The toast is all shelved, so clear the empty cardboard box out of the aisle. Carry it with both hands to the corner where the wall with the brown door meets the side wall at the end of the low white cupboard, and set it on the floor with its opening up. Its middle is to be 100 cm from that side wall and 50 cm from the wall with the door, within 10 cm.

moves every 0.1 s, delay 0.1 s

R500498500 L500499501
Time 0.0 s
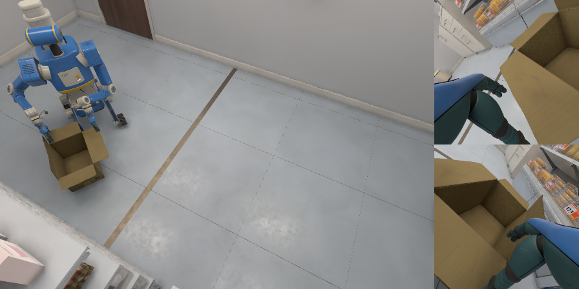C555 R160913559500600500554500416096t515488623i521606624m504606625e088860638 L248908581500600500447500585096t515512623i521394624m504394625e260893675

R502497504502501498500 L502498506499499503500e505501506
R505494508504503494500 L506496513496497507500e509502517
R508491514508504490500 L510494522494496511500
R510489517510505487500 L512494528493495514500
R510488518511506486500 L514494532492494517500
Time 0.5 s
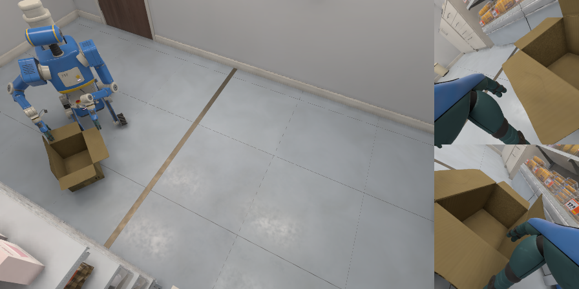C555 R162911563510599508550502414096t515488623i521606624m504606625e088860640 L250906587490599494443499582096t515512623i521394624m504394625e262894681

R510489518512507485500 L514494533491493518500
R509489517512506485500 L514493534491493517500
R508490517512506484500 L513494533492494517500
R508490515511506485500 L513494532492494517500
R507491515512507485500 L514495533491494517500
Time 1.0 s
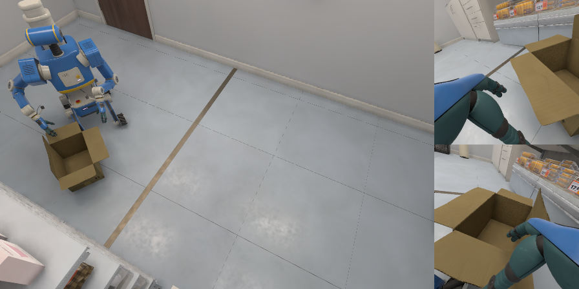C555 R168906572536590524542508409096t515488623i521606624m504606625e087858645 L256903603462590478436492577096t515512623i521394624m504394625e259893706

R507491514512506485500 L514495533491494517500
R506492514512506485500 L513496533492494517500
R506492513512506485500 L513496533492493517500
R506493513512507485500 L513495533492493517500
R505493512511506485500 L512495532492494517500
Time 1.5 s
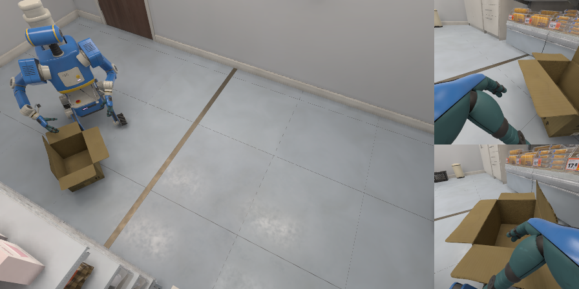C555 R172901579561571536535517408096t515488623i521606624m504606625e088857653 L262901618442571460431483571096t515512623i521394624m504394625e254885731

R505494512512506485500 L512496532491494518500
R505494511512506485500 L512496532491494518500
R505494512512506485500 L512496532491494517500
R505495512512506485500 L511496532492494517500
R505496512512507485500 L511496532492493518500
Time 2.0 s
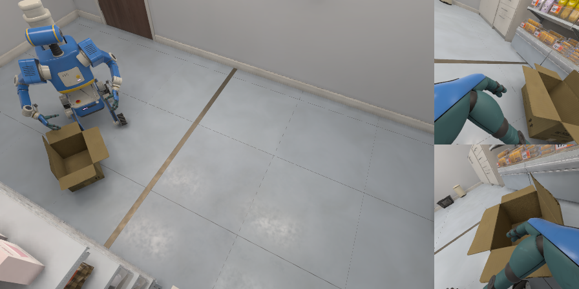C555 R175897585580544540531527409096t515488623i521606624m504606625e092859661 L267898634429545445431473567096t515512623i521394624m504394625e250871751

R505496511511507485500 L511496532492493518500
R505496511512506485500 L511496532491493517500
R504496510511505487500 L510496529492494516500
R504497508509504489500 L508496524493495514500
R503498506506503492500 L506496516495497509500
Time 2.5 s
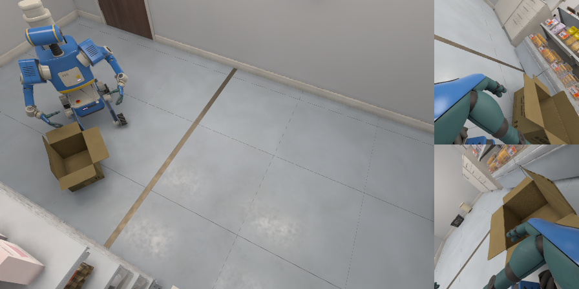C555 R178895591592515537529538412096t515488623i521606624m504606625e098861670 L273895649428516433433462563096t515512623i521394624m504394625e242860760

L503498507497499505500
hold
hold
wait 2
Lt504501500i500497499m500496500
Lt517502499i502490496m500483495
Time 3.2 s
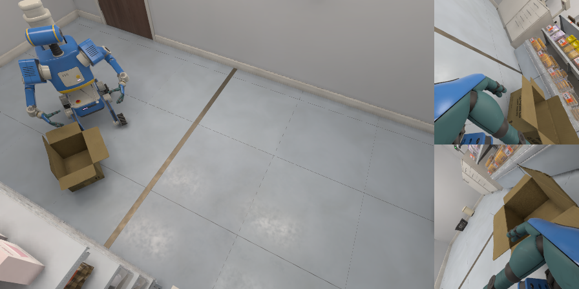C555 R179894592593509536529540413096t515488623i521606624m504606625e100862672 L274894652428508431434460564096t515512623i521394624m504394625e239860760

Lt517502499m500482494
Lt517501498i501491495m500484494
Lt516501497i501491495m500491497
Lt515500497i501492495m500494498
Lt513500497i501492496m500495499
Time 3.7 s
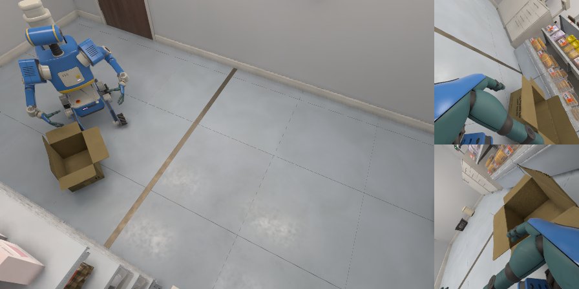C555 R179894592593509536529540413096t515488623i521606624m504606625e100862672 L274894652428509431434460564096t538514621i523385620m504373619e239860760

Lt514499496i500492495m500496499
Lt514499495i500493495
Lt514499495
Lt512499496
Lt511499495
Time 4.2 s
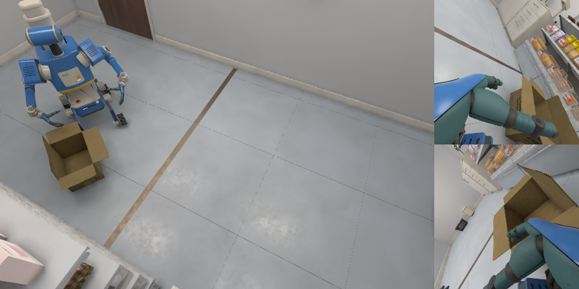C555 R179894592593509536530540413096t515488623i521606624m504606625e100862672 L274894652428509431434460564096t560513615i523374614m504367618e239860760

Lt513498493
Lt514498492
Rt517498499i501510495m500516496 Lt513497492
Ri502510496m500519494 Lt511497492
Rt516499499i502509496m500517495 Lt512496491
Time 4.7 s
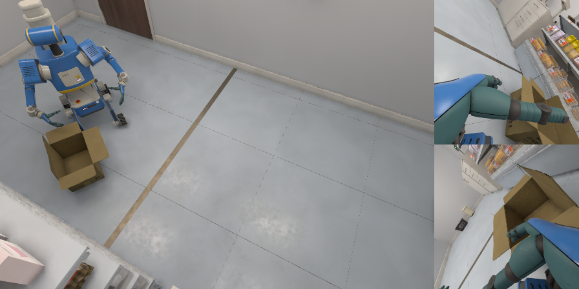C555 R179894592593509536529540413096t519488623i521607624m504610625e100862672 L274894652428509431434460564096t581510604i523374613m504367618e239860760

Rt515499498i501508496m500511496 Lt510496492
Rt515500497i501509495m500507498 Lt508497494
Rt516500496i501509495m500506498 Lt508497492
Rt515500496i501508495
Rt513501496i500506496 Lt504498496
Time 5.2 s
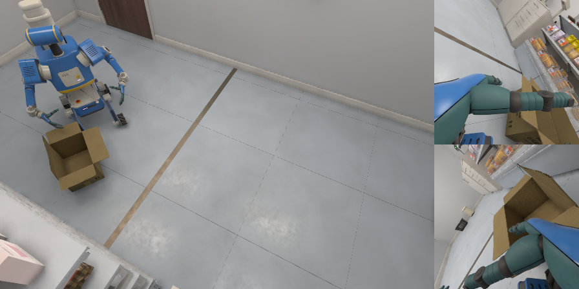C555 R179894592593509536529540413096t546486620i523620617m504631618e100862672 L274894652428509431434460564096t596505592i523374613m504367618e239860760

Rt513501495
Rt513501495
Rt511501495
Rt511502495
Rt512503494
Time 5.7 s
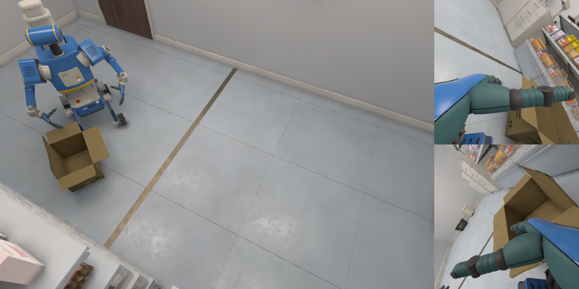C555 R179894592593509536529540413096t567487612i523624615m504633618e100862672 L274894652428509431434460564096t600503588i523374613m504367618e239860760

Rt511502494
Rt513503492 B499493500
Rt513503491 B498482499
Rt513504490 B497468498
Rt512504489 B495457497
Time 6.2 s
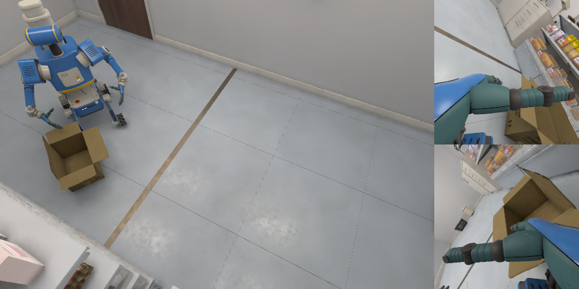C555 R176894591593510535529539413096t586492601i523625615m504633618e098862671 L272895651428508431434460564096t600503588i523374613m504367618e236860759

Rt510503491 B494447496
B493440496
B493436496
B492434496
B492436496
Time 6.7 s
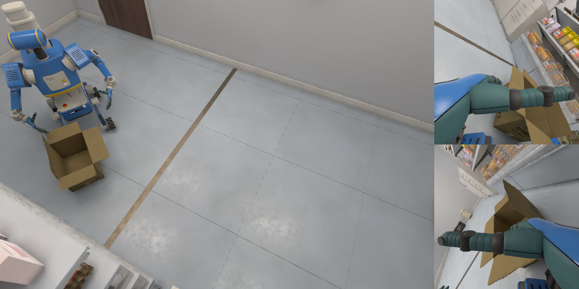C555 R149894578594509534528540413096t599496589i523625615m504633618e072862660 L245894637427508432435460565096t600503588i523374613m504367618e212859746

R500499500 B493440496
L500499500 B494447496
B495455497
B496466498
B498478499
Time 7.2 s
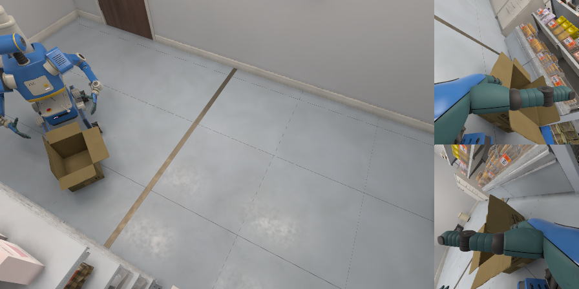C555 R121894566594509533527540412096t600496588i523625615m504633618e045861648 L218894623426509433436460565096t600503588i523374613m504367618e186859733

hold
hold
hold
hold
hold
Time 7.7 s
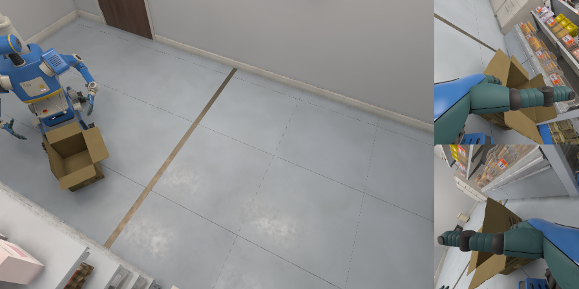C555 R116894564594509533527539412096t600496589i523625614m504633618e040861646 L213894621426508433436460566096t600503588i523374613m504367618e181860730

R500500500 L500500500
R500505500e500506500 L500505500e500506500
R500513500e500514500 L500513500e500514500
R500522500e500522500 L500522500e500522499
R500526500e501525500 L501526500e500525499
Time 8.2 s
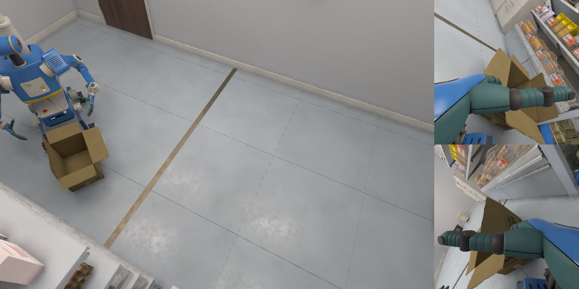C555 R116897564594509533527540412096t600496588i523625614m504633618e040864646 L213897621426509433436460566096t600503588i523374613m504367618e181862730

R500528500e501526499 L500528500e500526498
R500524500e500524500 L500524500e500524499
R500517500e498521500 L500517500e500521501
R500508500e498513501 L501508500e501513502
hold
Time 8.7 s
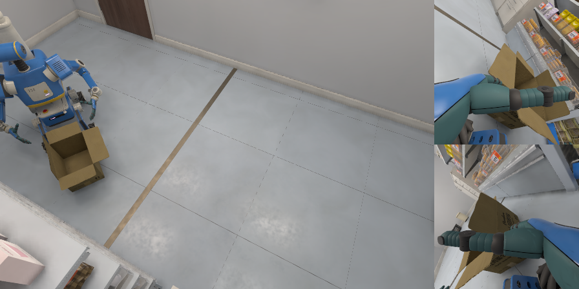C555 R116909564594509533527540412096t600496589i523625614m504633618e040876646 L213909621426508433436460566096t600503588i523374613m504367618e181874730

hold
hold
hold
hold
R503514497 L501514496
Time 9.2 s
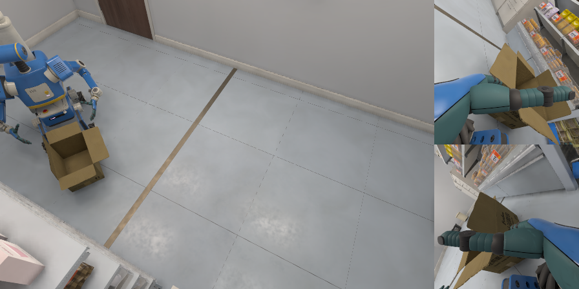C555 R116910564594509533527540412096t600496588i523625614m504633618e040877646 L213910621426509433436460566096t600503588i523374613m504367618e181875730

R505530493499500499500 L503530493499500499500
R507545490 L505545490498500499500
R507551489498500499500 L505552489498500499500
R508555488 L506555487499500499500
R510555486498500499500 L507555485499500498500
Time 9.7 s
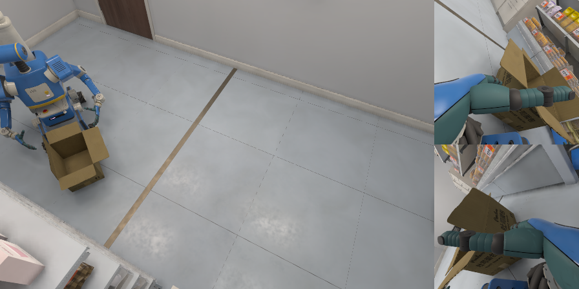C555 R118928560594508533528537411096t600496589i523625614m504633618e046886641 L215929617426507433436463567096t600503588i523374613m504367618e182885723

R515553482497500499500 L509552479498500498500
R520549477496500499500 L510549472497500498500
R526542471496500499500 L512542464497500497500
R531534467496500499500 L513534458497500497500
R536526464496500498500 L515526451497499497500
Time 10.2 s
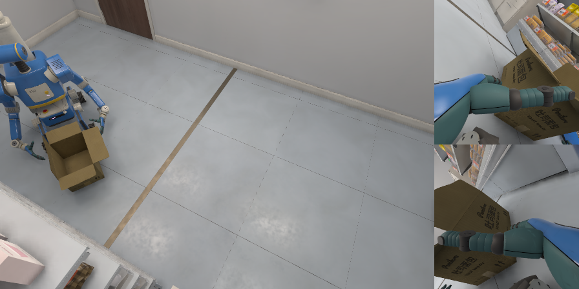C555 R128953549594506533529532410096t600496589i523625614m504633618e060901626 L220953603426506433434469569096t600503588i523374613m504367618e187900703

R537519463496500498500e523514454 L515519449497499497500e526516455
R539513461e520510454 L515513447e531511459
R539509461e521507457 L515509447e530508460
R539504463 L514504448
R539501464500501501500 L513501448
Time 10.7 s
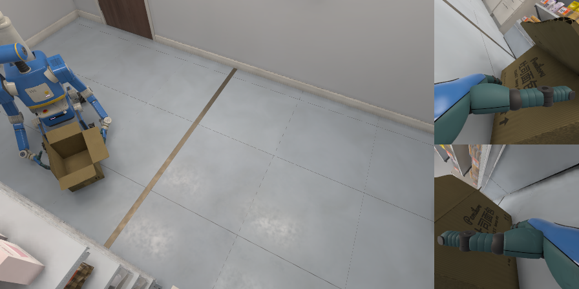C555 R147961530594505533530527409096t600496589i523625614m504633618e073908604 L227961577427506432433473570096t600503588i523374613m504367618e200908681

R539499465 L513499450
R537499466 L512499451
R532499470 L511499458
R525500476 L509499467
R514499486 L505499481
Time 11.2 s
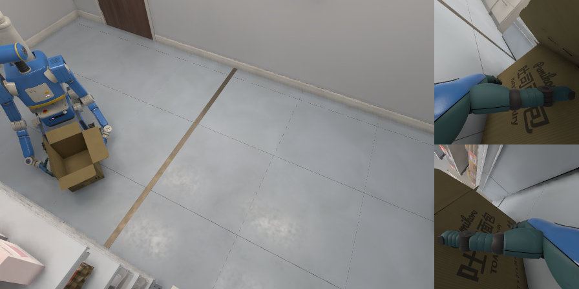C555 R165962513594505532530527408096t600496589i523625614m504633618e087908585 L233962554427506432433473569096t600503588i523374613m504367618e209909659

R505499495
R500499500
hold
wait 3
R500497500 L501498501
hold
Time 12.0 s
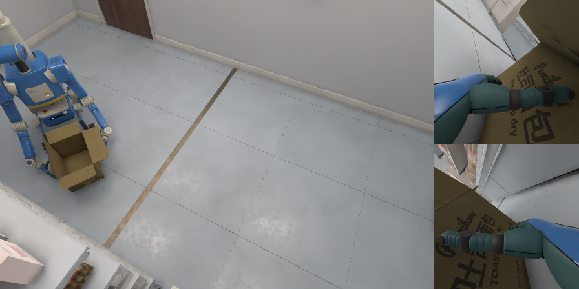C555 R168962511595506532529527408096t600496589i523625614m504633618e091908581 L234962551427506432433473569096t600503588i523374613m504367618e211908654

hold
L500498500
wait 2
R513498502500499500500 L492498491t501500499i500502501
R525497503 L485497483499499500500
R530497506499498500500e511499496 L480496480i500502501e493501493
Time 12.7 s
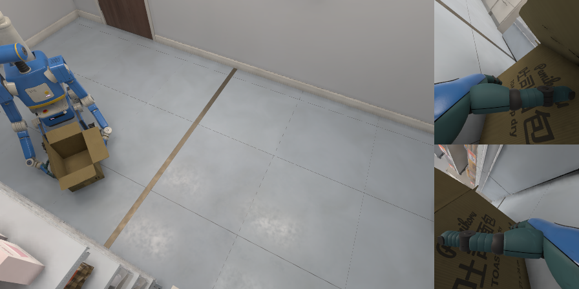C555 R169961511594506532529527408096t600496588i523625614m504633618e091908581 L234962550427506432433473569096t600503588i523374613m504367618e211908654

R524498508e504499498 L482497485500499500500t499500501i500502501e497500498
R515496508500500500500 L487496490e500500502
R511492507t500500501 L489493493t496500505i500502501e500500504
R510486507t499498501i500502499m500499501 L490486494t497501505m499502502e501501510
R509477505t498496502i500502499 L491477495t496503505i500502502m500502502e502501516
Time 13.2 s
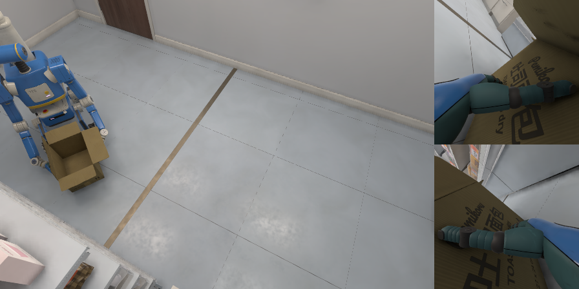C555 R177960513595505532529528408096t603499584i524627613m505636616e094908581 L228960544429505430432472568096t604501583i524375614m504365616e209908653

R508464505t496495504i501502499 L492465495e506499523
R507453505t495494505i501502499 L492454496i500502501e513497528
R507444506e471498505 L492444496i500502501e523493530
R507440505 L492440496
R507440505 L491441497
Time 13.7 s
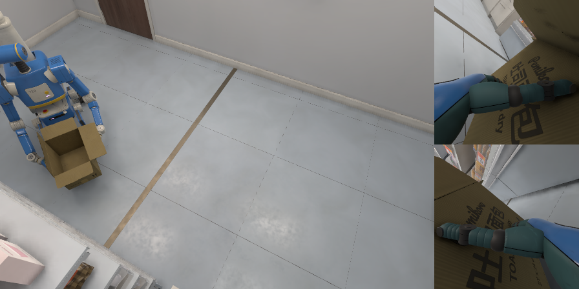C555 R178943513595505532529528409096t605499582i524630611m505638614e082908585 L228943544429505430431472567096t605501583i524375613m505364616e214907665

R507448506 L491448497
R507465507 L491466497
L492483497
R507496506
L492498497
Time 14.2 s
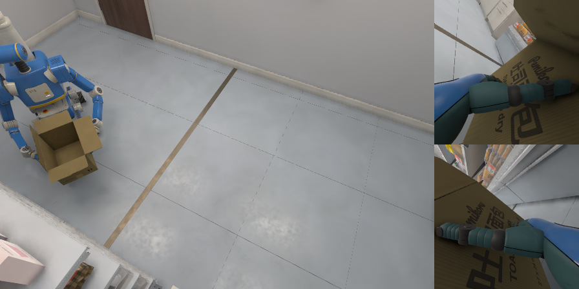C555 R178924513595505531529528408096t605498582i525630611m505638614e072905583 L228924544429504429431472567096t605501582i524374613m505364616e227901674

hold
B501501500
B503502501
B507504502
B511506503
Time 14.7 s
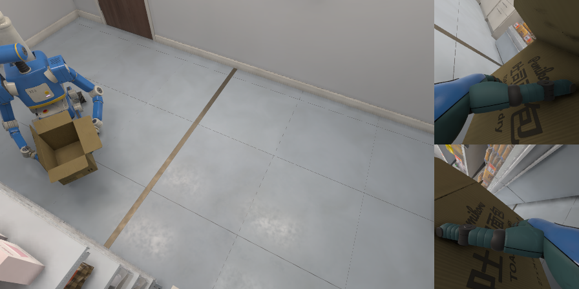C555 R179924513595504531529528408096t605498582i525630611m505639614e073905583 L228924544429504429431472567096t605501583i524374613m505363616e227901673

B514508505
B518509506
B522511507
B525513508
B528515509
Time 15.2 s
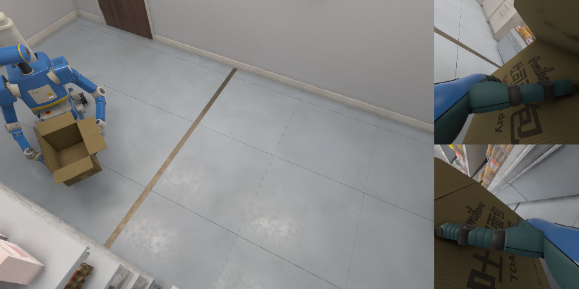C555 R189924509594504533531528409096t605498582i525630611m505639614e081905577 L238924541431504428430472566096t605501583i524374613m505363616e235901670

B532516510
B535518511
B538520512
B541522513
B544523514
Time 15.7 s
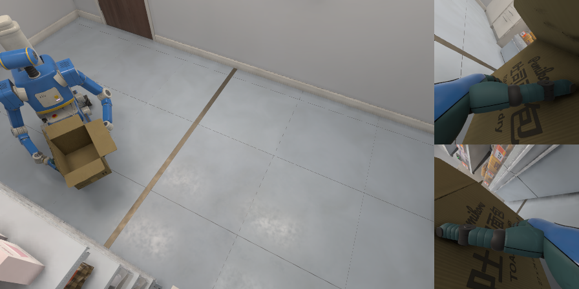C555 R210924501593504537534528410096t605498582i525630611m505639614e101905565 L258923535434504425428472563096t605501583i524374613m505363616e250901664

B547525515
B550526516
B553528516
B554529517
B557531518
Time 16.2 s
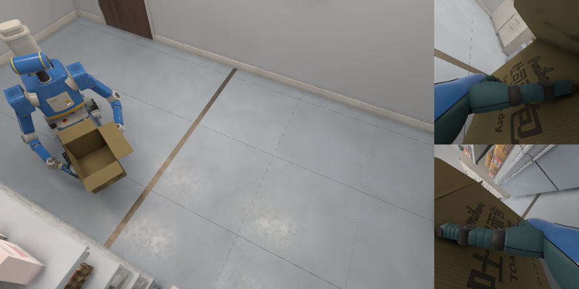C555 R243924491591504542539528412096t605499582i525630611m505639614e129905549 L288924527438504422424472559096t605501583i524374613m505363616e273901656

B558531519
B561532519
B562533520
B563534520
B565535521
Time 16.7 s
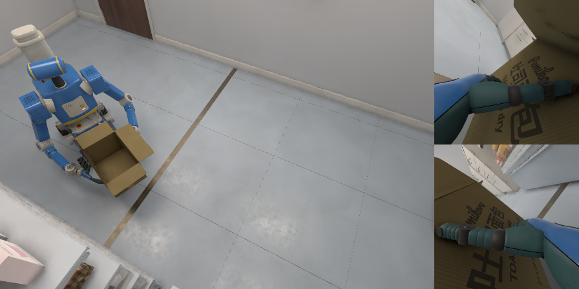C555 R284924481588504548545528415096t605499582i525630611m505639614e167905531 L327924521443504418420472554096t605501583i524374613m505363616e303901648

B567535521
B569536521
B568536521
B569537522
B570538523
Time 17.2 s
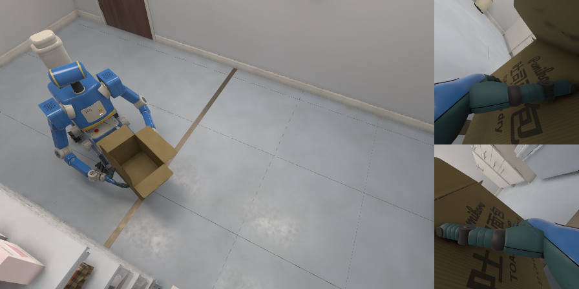C555 R330924473584504554551528419096t605498582i525630611m505639614e210905514 L370923516450504414416472547096t605501583i524374613m505363616e336901641

B570538522
B569538522
B569537522
B570537522
B570537522
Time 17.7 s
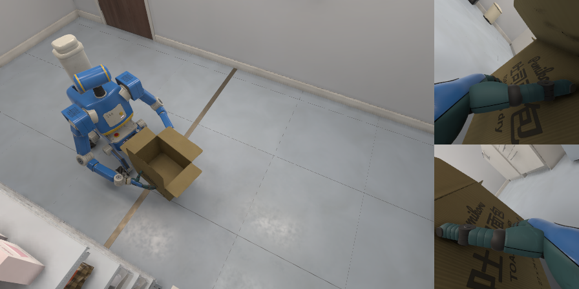C555 R380924469579504561558528423096t605499582i525630611m505639614e256905500 L416924515457504410413472540096t605501583i524374613m505363616e372901637

B568537522
B566536521
B567536521
B565535521
B563534520
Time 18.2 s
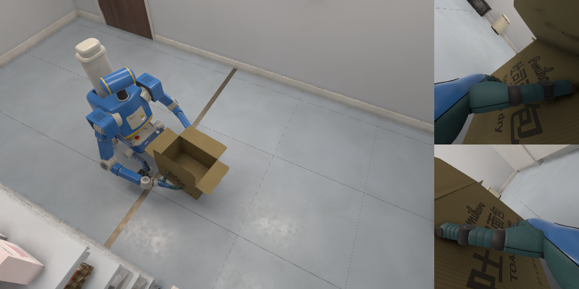C555 R428924469574504567564528428096t605499582i525630611m505639614e303905490 L461924517464504407410472533096t605501583i524374613m505363616e408901636

B562533520
B560532519
B557530518
B556530518
B553528517
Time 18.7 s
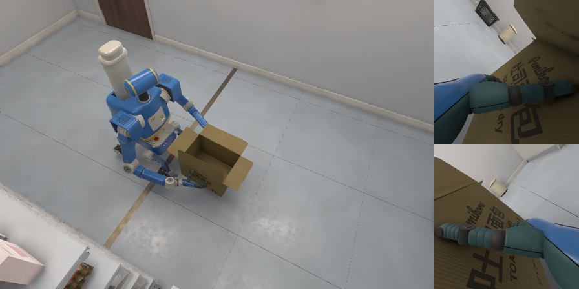C555 R472924472569504572569528433096t605498582i525630611m505639614e345905484 L501923523471504404408472527096t605501583i524374613m505363616e439901637

B551527516
B549526515
B547524515
B543522514
B540521513
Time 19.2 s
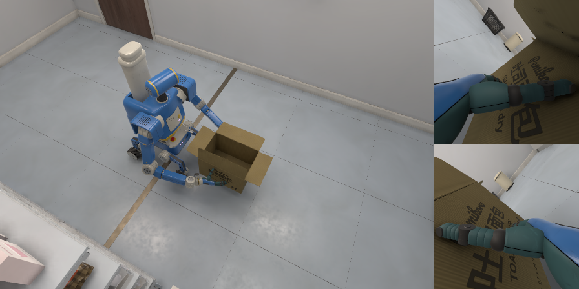C555 R507924477565504576572528437096t605498582i525630611m505639614e380905482 L533924529476504403406472522096t605501583i524374613m505363616e465901640

B537520512
B533518510
B530516509
B527514508
B523512508
